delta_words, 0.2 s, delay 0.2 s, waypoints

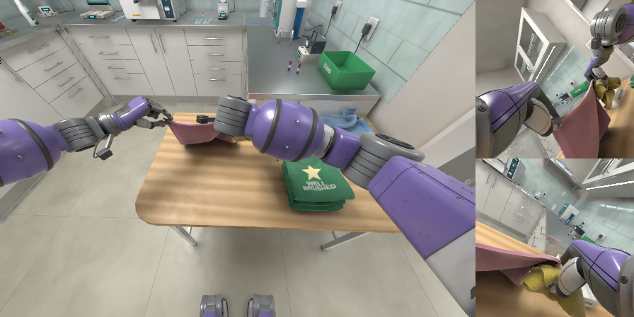R 22 360 417, 8 96 25, 29 -27 92, 4, tips 16 33 123, 16 60 124, 7 45 62, -10 43 56. L -225 324 417, 55 68 49, -51 74 -45, 0, tips 16 -38 123, 17 -53 124, 7 -45 63, -10 -43 56. Base. Head 0 52. Camera 1308, 0 78 62, 100 0 0

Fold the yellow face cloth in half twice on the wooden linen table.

R down 19 near 35 tipaway 0 close 4t499508497i501492497m500500501r500500500 L down 26 near 34 tipnear 1 cw 1 tipleft 1t500490496i502508497m500500501r500500500 B500500500
